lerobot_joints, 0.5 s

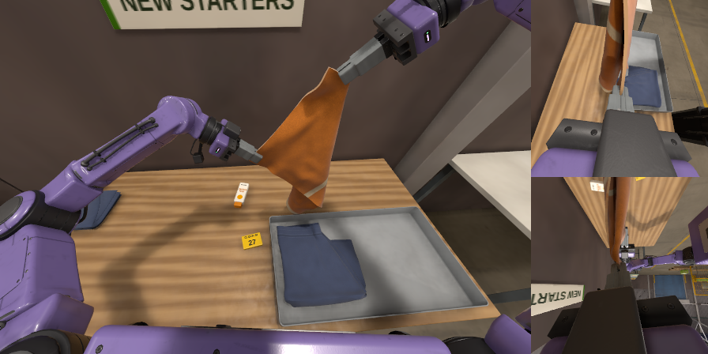R joints 148 39 54 73 19 -101 142, 512 -145 608, 3 72 -69, -98 -10 -15, 3. L joints 83 49 112 104 -39 -74 -17, 497 37 400, 2 -80 -59, -100 -2 -1, 3. Torso joints 822. Base. Camera 128 2 736, 66 2 -75, 3 -100 0
{"right_j1.pos": 147.7, "right_j2.pos": 39.0, "right_j3.pos": 54.1, "right_j4.pos": 72.6, "right_j5.pos": 19.2, "right_j6.pos": -100.6, "right_j7.pos": 141.9, "right_grip.pos": 3, "left_j1.pos": 82.9, "left_j2.pos": 48.7, "left_j3.pos": 112.4, "left_j4.pos": 104.0, "left_j5.pos": -39.4, "left_j6.pos": -74.1, "left_j7.pos": -16.8, "left_grip.pos": 3, "t1.pos": 822.5, "forward.pos": 0.0, "left.pos": 0.0, "turn_left.pos": 0.0}

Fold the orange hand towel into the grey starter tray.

{"right_j1.pos": 147.0, "right_j2.pos": 46.9, "right_j3.pos": 54.2, "right_j4.pos": 82.3, "right_j5.pos": 21.1, "right_j6.pos": -93.7, "right_j7.pos": 139.3, "right_grip.pos": 0, "left_j1.pos": 102.5, "left_j2.pos": 50.0, "left_j3.pos": 108.0, "left_j4.pos": 101.6, "left_j5.pos": -26.7, "left_j6.pos": -103.1, "left_j7.pos": 4.1, "left_grip.pos": 0, "t1.pos": 822.4, "forward.pos": 0.1, "left.pos": 0.0, "turn_left.pos": 0.0}
